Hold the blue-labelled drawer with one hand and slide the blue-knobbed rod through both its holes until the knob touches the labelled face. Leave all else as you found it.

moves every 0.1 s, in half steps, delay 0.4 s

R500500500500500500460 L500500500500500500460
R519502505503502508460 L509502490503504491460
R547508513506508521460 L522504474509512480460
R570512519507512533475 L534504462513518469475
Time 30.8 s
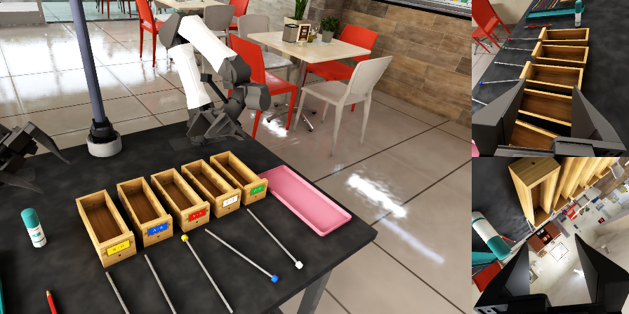C534 R414615381586546477547449572075 L482607425459553426439545565075

R579516522506514539500 L538502457515522467500
R582518529505514542500 L537504455515522467500
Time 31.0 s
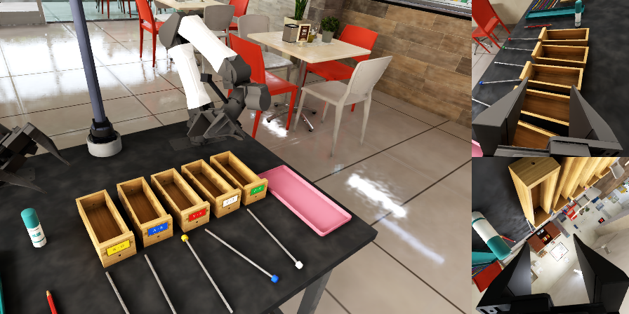C534 R415615381585547477548449572047 L483607425459553426441546566045

R585520535501514542500 L539506451515524465500
R586524541497514543500 L538512449515524465500
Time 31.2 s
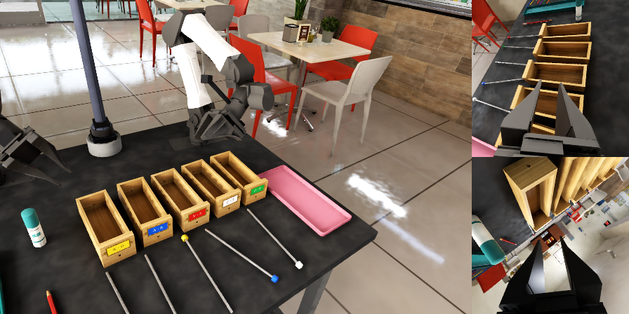C534 R422616383579556475555452568022 L486608421460560431449548571020

R589530546493512544500 L540516449515524465500
R585532549490512540500 L538520449513524467500
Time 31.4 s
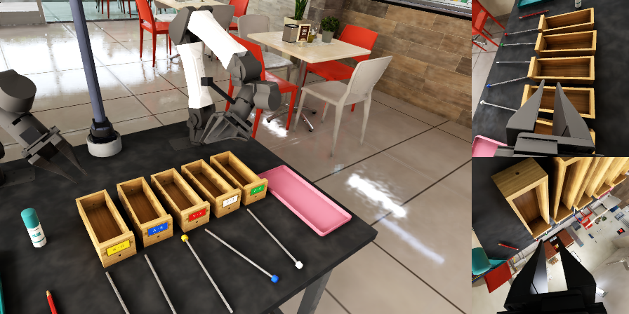C534 R429617385570566473564459565022 L490608417462567436459550577020

R582532553488510536500 L536520447513524467500
R567530550489508530500 L532522446513526467500
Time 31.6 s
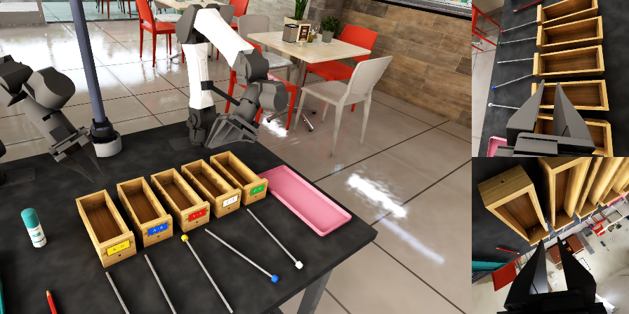C534 R437619389559575469572469562022 L493609412466574442471550581020

R552528544490506524500 L528524447513526467500
R531520529493504517500 L528528447515526467500
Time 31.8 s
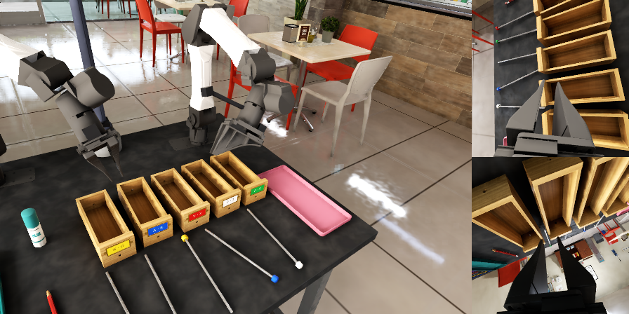C534 R446622393547581465578481560022 L497610407470580448483549585020

R514510514 L530528446515526469500
R505504505 L530532446513528469500
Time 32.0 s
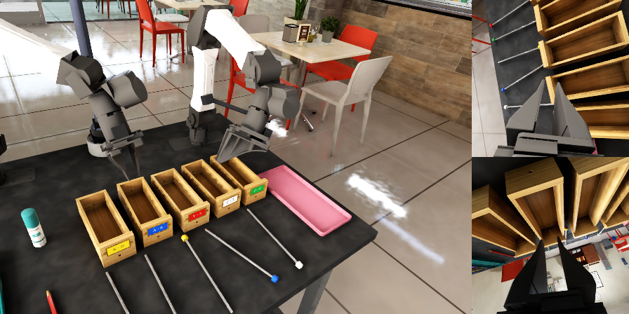C534 R453624398538583460581491559022 L500612402475585453495547588020

L526536447513528469500
L520540448513528469500
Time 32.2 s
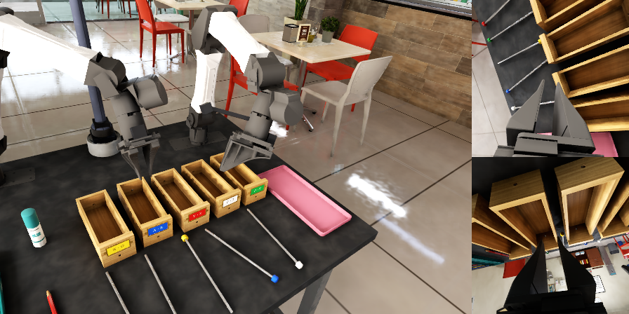C534 R456626401532584457582498558022 L503615397480589459508543590020

L518542446513528469500
L516544447513528469500
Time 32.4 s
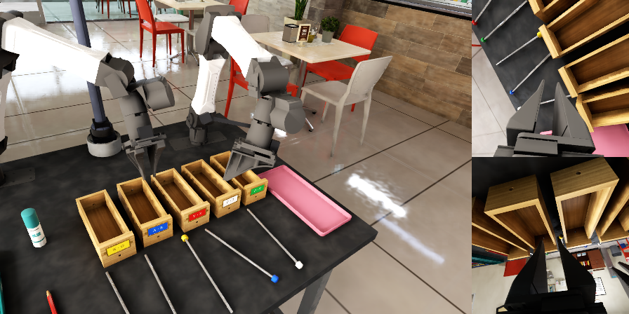C534 R457627402531585457582499558022 L506618392486592464520538591020

L514542449513528469500
L510542450513528469500
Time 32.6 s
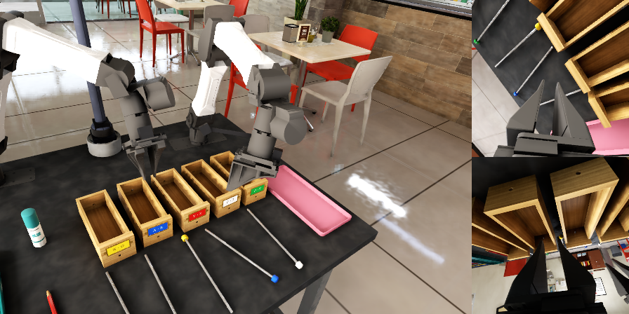C534 R457627402531585457582499558022 L508621387492595469531532590020

L508540450515528469500
L507538454514528471500
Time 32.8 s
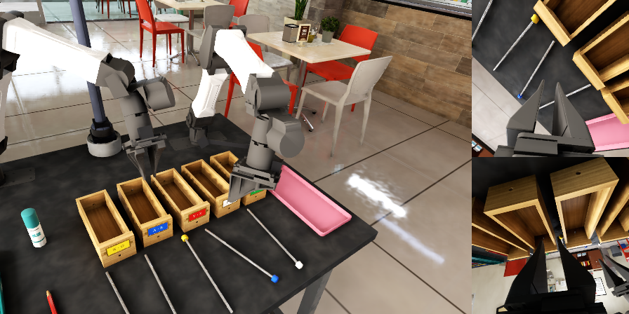C534 R457627402531585457582499558022 L509625382499596473542524588020

L507536458512526474500
L505528471509518480500
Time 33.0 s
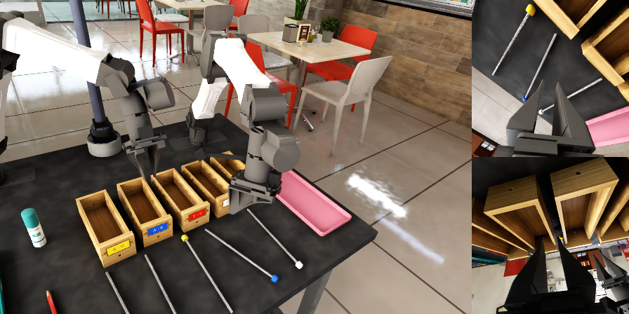C534 R457627402531585457582499558022 L510629377507597477552516584020

L504516485506510489500
L499506496
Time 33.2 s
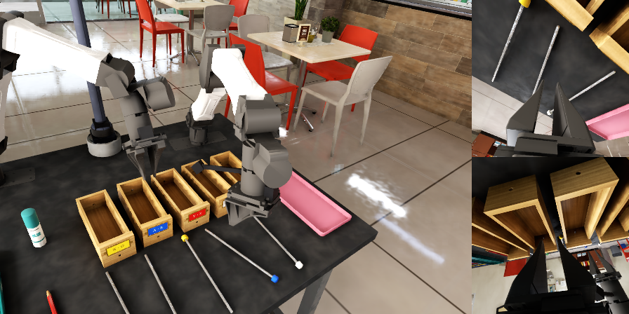C534 R457627402531585457582499558022 L511632372514597481560507580020

hold
hold
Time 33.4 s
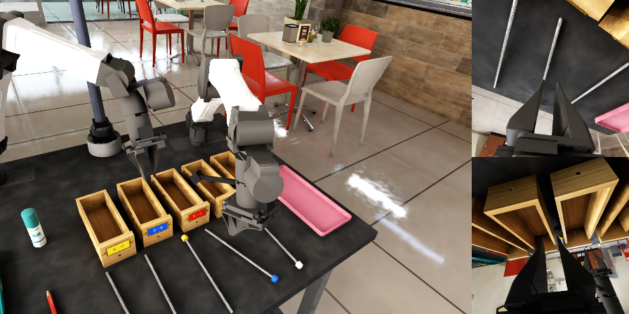C534 R457627402531585457582499558022 L512635369520596482565500576020

R504506489500500502500 L502510498500500498500
R510514476503498504500 L505526491499500494500
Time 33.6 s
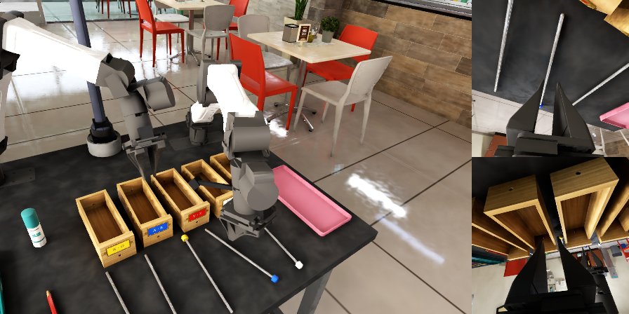C534 R457627402531585457582499558022 L512636368521596483567498575020

R510524474503498504500 L506538489499500492500
R507534481503498504500 L504540489499500492500
R504538489 L503536493497500494500
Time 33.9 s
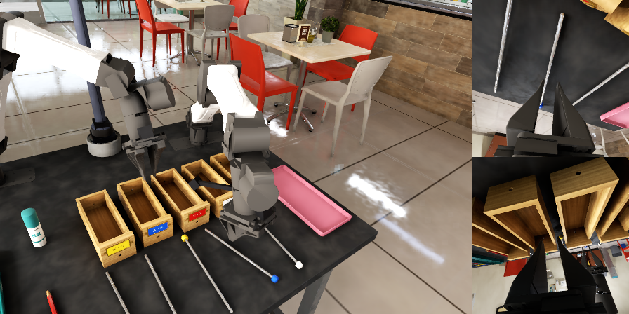C534 R457627402531585457582499558022 L512636368521596483567498575020

R503540495 L502532498497500496500
R502540500 L502524500
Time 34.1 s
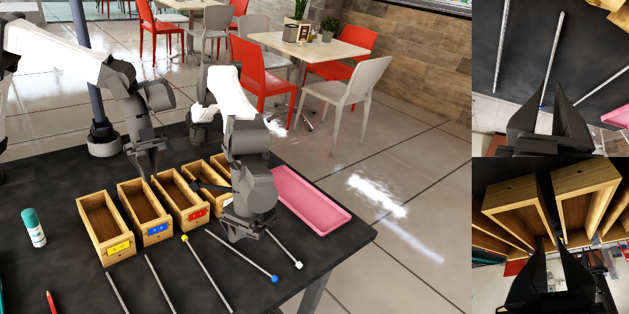C534 R458628399530586458581500558022 L512639367523596483567497575020

R500540500 L502514500500500498500
R498530498 L500512498
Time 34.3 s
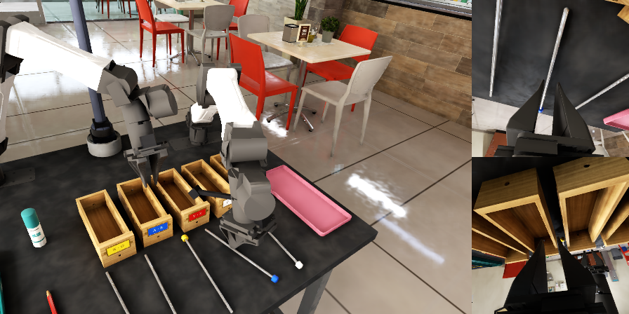C534 R458632398529586459581500558022 L513642366526595482567496575020

hold
hold
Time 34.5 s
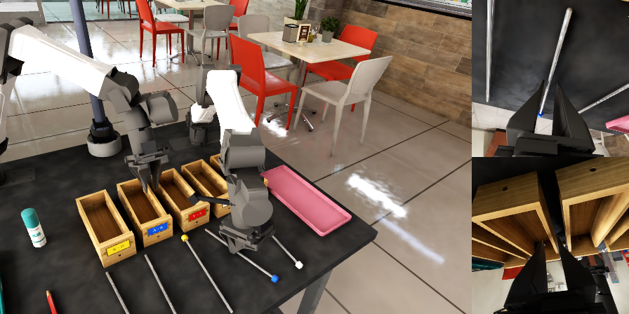C534 R458635398529586459581500558022 L513644366526595481567496575020

hold
R500502502500500500478 L502510498500500498480
